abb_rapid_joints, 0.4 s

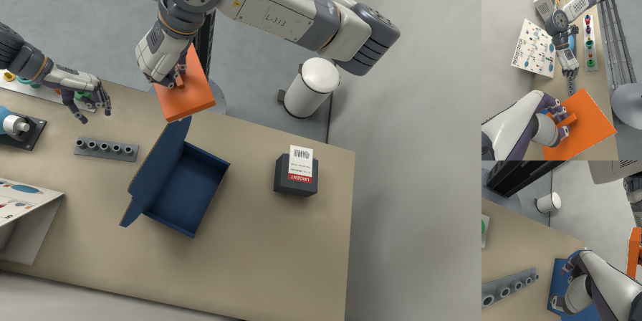R joints 59 47 -58 111 99 -69 -92, 489 -89 971, 47 31 -82, -68 73 -11, 25, tips 15 19 124, 15 75 125, 6 44 75, -10 40 66, -21 39 59. L joints 105 40 -76 110 106 -92 18, 431 106 1156, -22 28 -94, -52 78 35, 9, tips 15 -36 124, 24 -59 125, 6 -60 125, -10 -42 56, -22 -41 51. Torso joints 694. Camera 745 222 1612, -34 10 -93, -20 96 18
T_ROB_R: MoveAbsJ [59.2,47.3,-58.3,110.9,99.4,-69.2,-92.3], vmax, fine, tool0;
T_ROB_R: g_MoveTo 24.8;
T_ROB_R: Set_thumb [15.1,19.2,124.4];
T_ROB_R: Set_index [15.3,74.6,125.2];
T_ROB_R: Set_middle [6.2,43.5,74.9];
T_ROB_R: Set_ring [-9.6,40.5,65.6];
T_ROB_R: Set_little [-20.8,39.3,59.3];
T_ROB_L: MoveAbsJ [105.1,39.8,-75.8,109.8,106.0,-91.9,18.1], vmax, fine, tool0;
T_ROB_L: g_MoveTo 8.7;
T_ROB_L: Set_thumb [15.5,-35.7,123.8];
T_ROB_L: Set_index [24.0,-59.2,125.4];
T_ROB_L: Set_middle [6.1,-59.6,124.9];
T_ROB_L: Set_ring [-10.4,-42.1,56.2];
T_ROB_L: Set_little [-21.8,-41.3,51.5];
Set_torso [693.7];

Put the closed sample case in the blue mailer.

T_ROB_R: MoveAbsJ [58.4,37.3,-61.0,108.8,91.3,-63.6,-105.0], vmax, fine, tool0;
T_ROB_R: g_MoveTo 26.2;
T_ROB_R: Set_thumb [15.4,18.7,124.4];
T_ROB_R: Set_index [15.3,74.7,125.1];
T_ROB_R: Set_middle [6.2,43.5,73.9];
T_ROB_R: Set_ring [-9.6,40.3,65.3];
T_ROB_R: Set_little [-21.1,39.4,59.2];
T_ROB_L: MoveAbsJ [100.7,48.4,-74.1,112.3,108.0,-91.4,-6.8], vmax, fine, tool0;
T_ROB_L: g_MoveTo 0.0;
T_ROB_L: Set_thumb [18.4,-59.1,114.0];
T_ROB_L: Set_index [21.8,-46.9,120.9];
T_ROB_L: Set_middle [5.4,-49.1,119.4];
T_ROB_L: Set_ring [-10.1,-41.9,56.5];
T_ROB_L: Set_little [-21.1,-40.4,52.3];
